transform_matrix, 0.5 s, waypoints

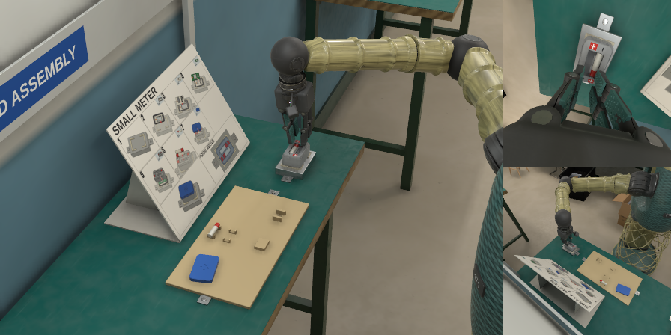R 466 -626 886, -13 -12 -98, 91 -42 -7, 20. Camera 613 988 1936, -1 -81 -58, -100 3 -1
matrix: 0.405 0.905 -0.129 0.466 0.900 -0.420 -0.120 -0.626 -0.163 -0.067 -0.984 0.886; gripper: 0.020

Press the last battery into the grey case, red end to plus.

matrix: 0.407 0.904 -0.131 0.466 0.898 -0.422 -0.122 -0.625 -0.166 -0.068 -0.984 0.903; gripper: 0.027
